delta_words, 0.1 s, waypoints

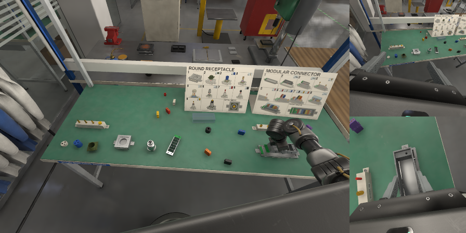R 590 773 391, 56 83 -3, -6 0 -100, 47. L -547 355 81, 26 49 83, 92 13 -36, 110. Base. Head -11 52. Camera 829, 0 79 62, 100 0 0

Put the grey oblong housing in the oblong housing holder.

R down 1 away 1 tipaway 0 close 10 L right 0 B500500500 E501500
